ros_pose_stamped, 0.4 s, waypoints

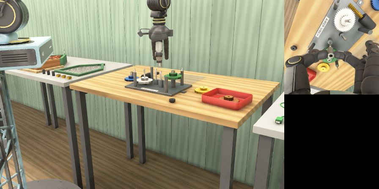R 676 159 143, 1 3 -100, 30 95 4, 12, tips 0 -21 158, 30 102 173, 0 14 160, -30 105 172. Base. Camera 354 -1092 387, 17 94 -30, 98 -19 -3
pose: {position: {x: 0.6759, y: 0.1594, z: 0.1434}, orientation: {x: 0.152, y: 0.988, z: 0.018, w: 0.004}}
gripper: {position: 0.0119}
thumb: {thumb_x: 0.0000, thumb_y: -0.0207, thumb_z: 0.1576}
index: {index_x: 0.0303, index_y: 0.1018, index_z: 0.1733}
middle: {middle_x: 0.0000, middle_y: 0.0144, middle_z: 0.1599}
ring: {ring_x: -0.0303, ring_y: 0.1051, ring_z: 0.1718}
base: {forward: 0.0000, left: 0.0000, turn_left: 0.000}

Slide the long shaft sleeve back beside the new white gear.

pose: {position: {x: 0.6378, y: 0.2039, z: 0.1706}, orientation: {x: -0.078, y: 0.997, z: 0.021, w: -0.002}}
gripper: {position: 0.0000}
thumb: {thumb_x: 0.0000, thumb_y: -0.0170, thumb_z: 0.1557}
index: {index_x: 0.0303, index_y: 0.0958, index_z: 0.1763}
middle: {middle_x: 0.0000, middle_y: 0.0081, middle_z: 0.1565}
ring: {ring_x: -0.0303, ring_y: 0.1002, ring_z: 0.1742}
base: {forward: 0.0001, left: 0.0000, turn_left: 0.001}
